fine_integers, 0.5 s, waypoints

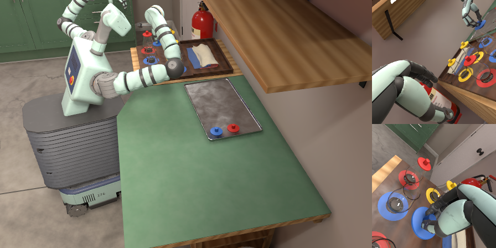R 487 4 173, 0 -1 -100, 46 89 -1, 8, tips 13 28 104, 17 48 106, 3 50 105. L 396 388 221, 34 -25 -91, -73 53 -42, 52, tips 13 -7 105, 18 -71 106, 4 -72 106. Base. Camera 3 -1502 943, 30 70 -65, 92 -40 0
48695,425,17347,-7384,-30516,103,828,1304,2823,10421,1725,4843,10566,334,4980,10519,39555,38784,22132,-13094,25750,-5699,5180,1251,-709,10457,1795,-7138,10585,354,-7162,10562,0,0,0

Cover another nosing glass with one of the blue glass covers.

47010,6586,16798,-6915,-30635,-8,0,1303,3923,10121,1674,4063,10297,408,4615,10415,39575,38768,22147,-13090,25757,-5709,5188,1261,-680,10457,1791,-7155,10585,357,-7179,10564,2,-14,4
